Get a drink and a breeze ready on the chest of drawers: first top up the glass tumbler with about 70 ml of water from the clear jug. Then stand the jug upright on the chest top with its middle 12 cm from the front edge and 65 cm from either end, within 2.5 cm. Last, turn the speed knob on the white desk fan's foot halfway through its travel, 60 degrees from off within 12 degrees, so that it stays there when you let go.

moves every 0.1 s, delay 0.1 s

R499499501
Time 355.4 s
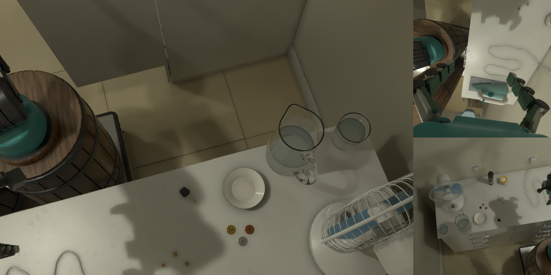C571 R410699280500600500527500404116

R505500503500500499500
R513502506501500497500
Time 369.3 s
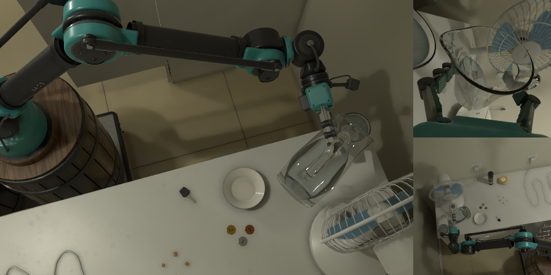C571 R576740322527523406468411469103

hold
hold
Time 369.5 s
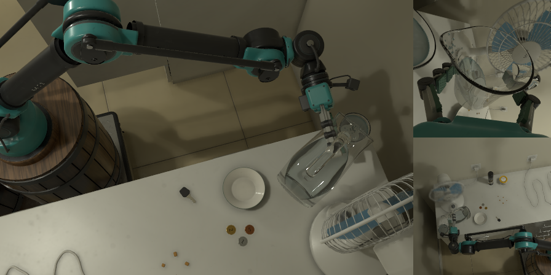C571 R576740322527523406468411469103

hold
hold
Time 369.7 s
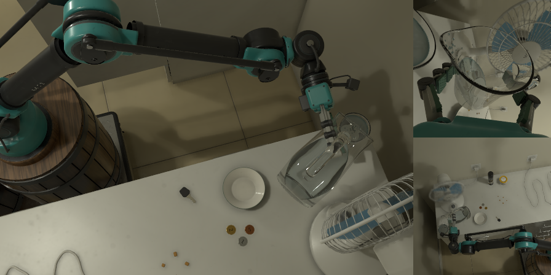C571 R576740322527523406468411469103

hold
hold
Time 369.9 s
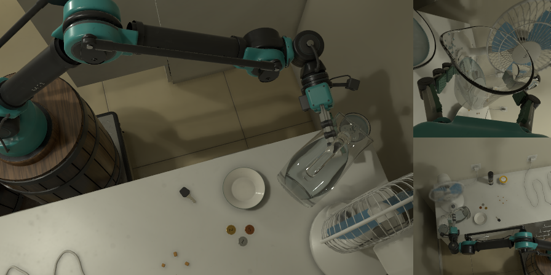C571 R576740322527523406468411469103

hold
hold
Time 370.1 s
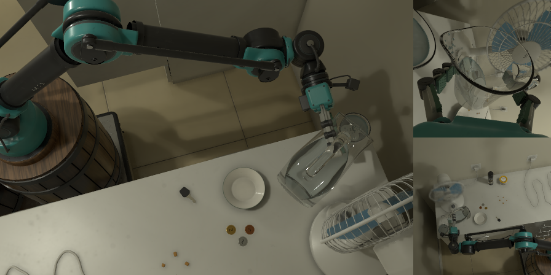C571 R576740322527523406468411469103

hold
hold
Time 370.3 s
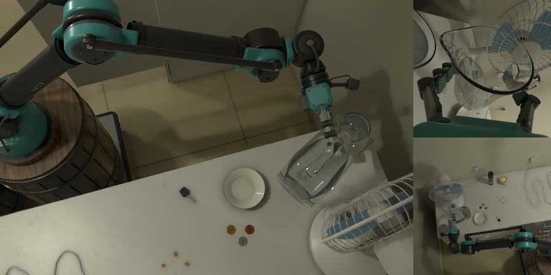C571 R576740322527523406468411469103

hold
hold
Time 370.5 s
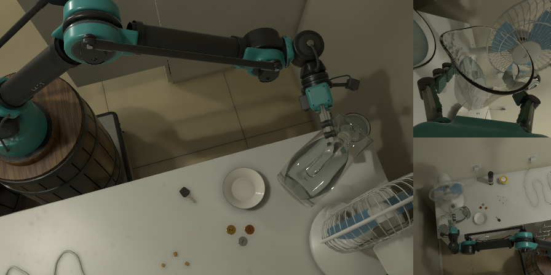C571 R576740322527523406468411469103

R496492499500500500500
R494488497502500498500
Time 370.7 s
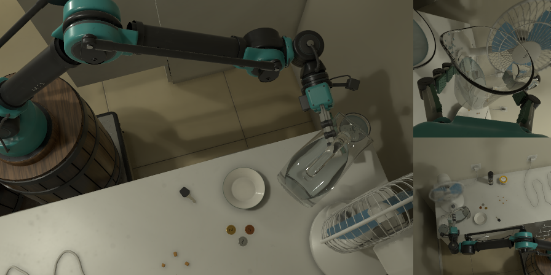C571 R576740322527523406468411469103

R492484495504500496500
R490482494506500494500
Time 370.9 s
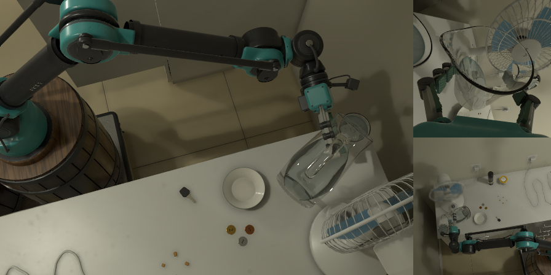C571 R575738321528525407465413466103

R484480491508500492500
R478480490509500491500
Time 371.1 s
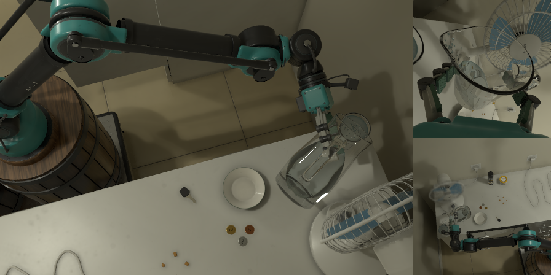C571 R574735320530529409459418460103

R472482490509500490500
R466485490509501490500
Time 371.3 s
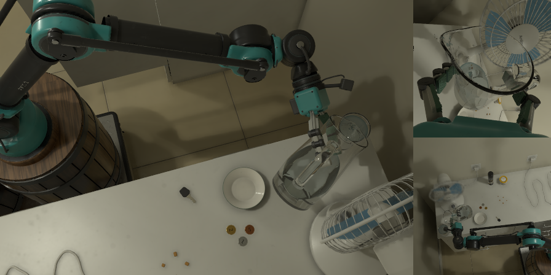C571 R570732317533534412452426453103

R458488490509501490500
R453490490510501490500
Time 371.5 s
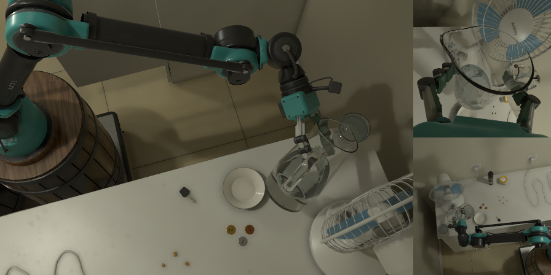C571 R563730315536539415445435447103

R450492489510502490500
R450493490510502491500
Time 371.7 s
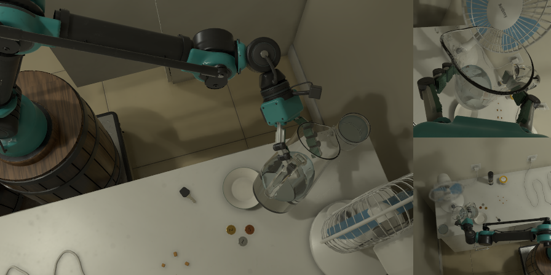C571 R553729312540542419439446442103

R450493489509502491500
R449493489508501491500
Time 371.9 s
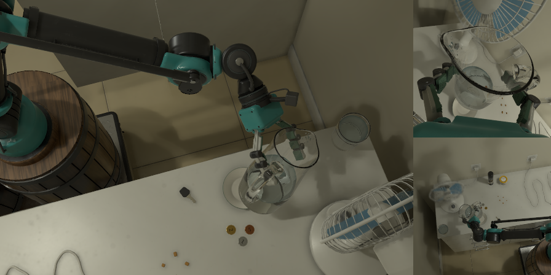C571 R542728309543546422434457438103

R449493489507502492500
R449493489506502494500
